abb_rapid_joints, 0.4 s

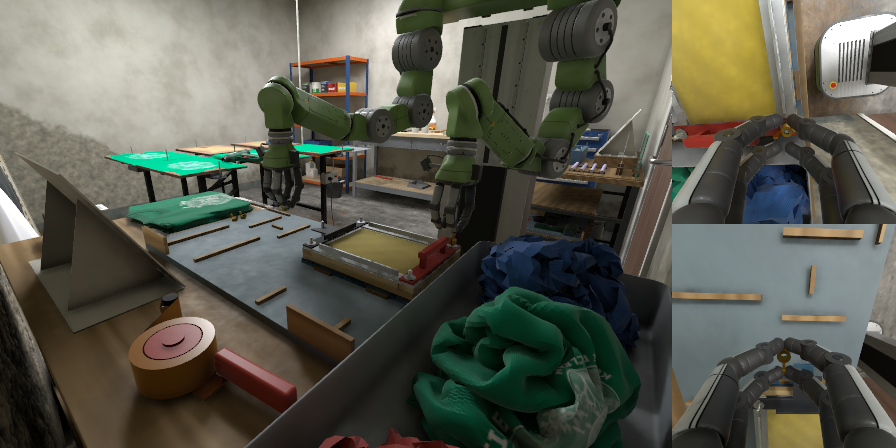R joints 12 2 63 45 123 143 -72, 543 -300 126, -1 -1 -100, -100 -5 1, 0, tips 18 -7 146, 18 7 146, -18 6 146, -18 -8 146. L joints -22 -29 57 92 111 155 126, 397 79 112, 10 0 -99, -98 15 -10, 3, tips 18 10 147, 18 -9 147, -18 -9 147, -18 9 147. Torso joints 747. Base. Camera 1073 334 356, -71 -62 -33, -65 76 -1
T_ROB_R: MoveAbsJ [12.3,2.3,62.8,45.2,123.2,143.2,-71.8], vmax, fine, tool0;
T_ROB_R: g_MoveTo 0.0;
T_ROB_R: Set_thumb [18.4,-6.5,146.5];
T_ROB_R: Set_index [18.4,7.5,146.2];
T_ROB_R: Set_middle [-18.4,6.4,146.1];
T_ROB_R: Set_ring [-18.4,-7.7,145.8];
T_ROB_L: MoveAbsJ [-22.0,-28.6,57.5,92.3,111.4,155.3,125.7], vmax, fine, tool0;
T_ROB_L: g_MoveTo 3.3;
T_ROB_L: Set_thumb [18.4,9.9,146.8];
T_ROB_L: Set_index [18.4,-9.4,146.5];
T_ROB_L: Set_middle [-18.4,-9.5,146.5];
T_ROB_L: Set_ring [-18.4,9.2,146.9];
Set_torso [746.8];
Set_base [0.0,0.0,0.0];

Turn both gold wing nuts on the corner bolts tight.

T_ROB_R: MoveAbsJ [-1.3,8.3,56.3,45.7,123.7,142.8,-59.1], vmax, fine, tool0;
T_ROB_R: g_MoveTo 0.2;
T_ROB_R: Set_thumb [18.3,6.9,139.9];
T_ROB_R: Set_index [18.4,-12.1,136.5];
T_ROB_R: Set_middle [-18.4,-12.0,136.4];
T_ROB_R: Set_ring [-18.4,10.6,136.4];
T_ROB_L: MoveAbsJ [-21.9,-28.6,57.4,92.4,111.4,155.3,125.7], vmax, fine, tool0;
T_ROB_L: Set_thumb [18.4,10.0,146.1];
T_ROB_L: Set_index [18.4,-9.5,146.2];
T_ROB_L: Set_middle [-18.4,-9.4,146.5];
T_ROB_L: Set_ring [-18.4,10.0,146.6];
